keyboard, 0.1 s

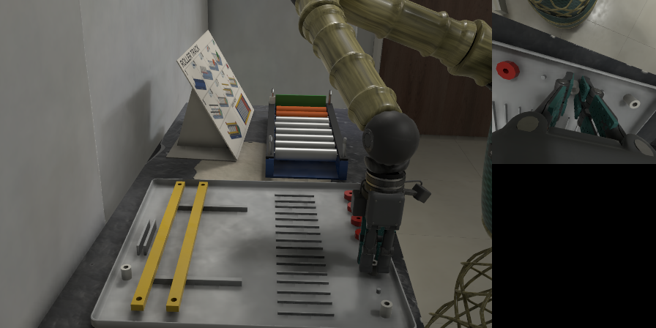R 230 541 793, -1 100 0, -6 0 -100, 13. Base. Camera 1335, 0 41 91, 100 -1 0

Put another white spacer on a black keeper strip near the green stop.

> r6 x13
